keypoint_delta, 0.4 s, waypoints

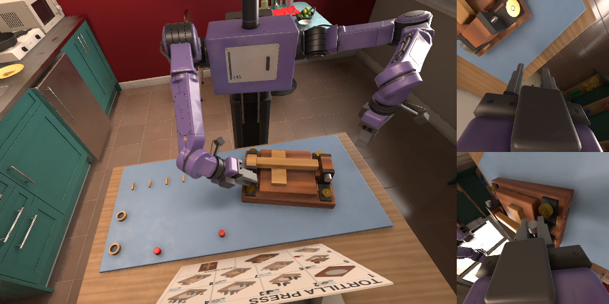R 16 602 397, 72 68 13, -70 71 8, 21. L 383 540 483, 0 100 0, 76 0 64, 38. Base. Camera 709, -7 76 65, 100 9 0

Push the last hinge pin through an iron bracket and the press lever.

R501501497484515503512486499 L500500499 B500500500
